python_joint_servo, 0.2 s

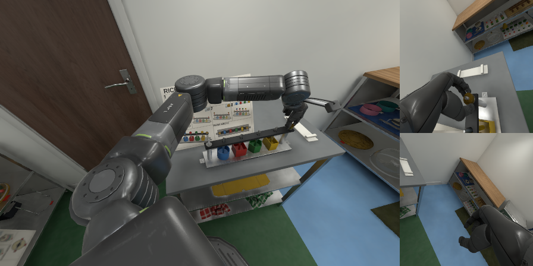R joints 140 71 -104 103 -89 82 -148, 475 -370 323, 0 0 -100, 100 0 0, 12, tips 14 28 125, 15 66 126, 6 43 74, -10 41 66, -22 39 60. L joints 97 35 -88 84 62 -69 53, 634 163 126, -1 1 -100, -100 2 1, 23, tips 15 -27 124, 24 -66 125, 7 -64 125, -10 -41 57, -21 -40 52. Torso joints 230. Base. Head 50 41. Camera 97 64 521, 42 58 -70, 76 -64 -8
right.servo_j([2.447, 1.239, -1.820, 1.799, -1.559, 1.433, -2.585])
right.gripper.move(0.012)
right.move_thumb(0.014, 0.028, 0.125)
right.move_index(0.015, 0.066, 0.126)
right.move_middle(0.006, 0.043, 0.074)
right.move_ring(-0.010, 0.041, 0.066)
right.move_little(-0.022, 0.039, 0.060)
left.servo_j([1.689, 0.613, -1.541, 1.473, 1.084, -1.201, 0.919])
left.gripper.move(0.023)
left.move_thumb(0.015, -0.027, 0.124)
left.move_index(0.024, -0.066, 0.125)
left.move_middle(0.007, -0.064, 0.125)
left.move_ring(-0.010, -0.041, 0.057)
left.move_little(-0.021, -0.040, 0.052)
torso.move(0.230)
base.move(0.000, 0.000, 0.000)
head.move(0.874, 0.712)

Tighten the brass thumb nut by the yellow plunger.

right.servo_j([2.452, 1.238, -1.817, 1.799, -1.557, 1.438, -2.585])
right.move_thumb(0.015, 0.028, 0.125)
right.move_little(-0.021, 0.039, 0.059)
left.servo_j([1.681, 0.670, -1.525, 1.416, 1.353, -1.013, 0.359])
left.gripper.move(0.008)
left.move_thumb(0.016, -0.030, 0.123)
left.move_index(0.024, -0.063, 0.124)
left.move_middle(0.007, -0.063, 0.124)
left.move_ring(-0.010, -0.042, 0.058)
left.move_little(-0.021, -0.041, 0.053)
torso.move(0.229)
head.move(0.872, 0.712)
